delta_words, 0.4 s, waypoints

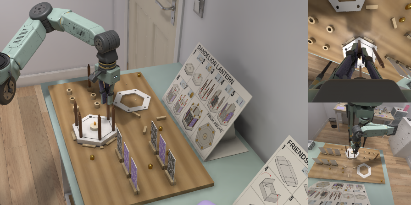R -129 914 1291, 0 100 0, 75 0 -66, 9. Base. Camera 1054, 3 58 81, 100 -5 0

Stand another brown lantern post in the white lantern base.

R down 3 tipaway 0 open 21
